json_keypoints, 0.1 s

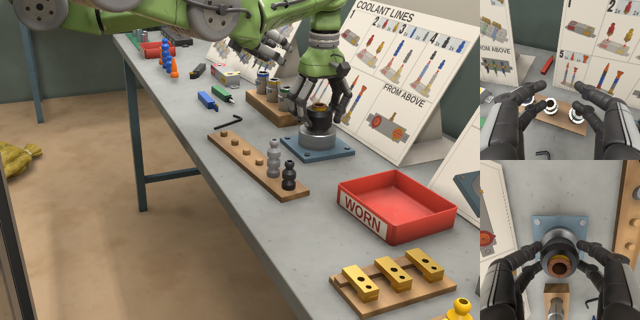R 565 2 74, 0 0 -100, -100 -4 0, 53, tips 18 -35 147, 18 34 146, -18 34 146, -18 -35 147. L 562 218 159, 79 23 -57, 29 -96 0, 42, tips 18 29 146, 18 -29 147, -18 -29 147, -18 29 147. Base. Camera 63 -880 456, 31 84 -43, 94 -35 0
{"right": {"points": [565.7, 1.8, 193.9, 601.5, 3.9, 73.8, 529.0, 0.8, 74.0], "thumb": [18.1, -34.9, 146.7], "index": [18.4, 33.7, 146.2], "middle": [-18.4, 34.1, 146.5], "ring": [-18.4, -34.7, 146.7]}, "left": {"points": [467.5, 189.9, 227.2, 571.0, 188.3, 159.0, 553.3, 247.6, 159.0], "thumb": [18.4, 29.0, 146.4], "index": [18.4, -28.9, 146.5], "middle": [-18.4, -28.9, 146.5], "ring": [-18.4, 28.9, 146.5]}, "base": [0.0, 0.0, 0.000]}

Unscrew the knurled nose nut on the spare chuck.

{"right": {"points": [565.2, 1.6, 194.0, 598.2, -12.7, 73.8, 531.7, 17.0, 74.1], "thumb": [18.2, -34.9, 146.9], "index": [18.4, 34.0, 146.3], "middle": [-18.4, 33.8, 146.5], "ring": [-18.4, -34.5, 147.0]}, "left": {"points": [467.4, 189.9, 227.3, 570.9, 188.2, 159.1, 553.2, 247.8, 159.1], "thumb": [18.4, 29.2, 146.5], "index": [18.4, -29.2, 146.6], "middle": [-18.4, -29.2, 146.6], "ring": [-18.4, 29.2, 146.6]}, "base": [0.1, -0.1, 0.000]}
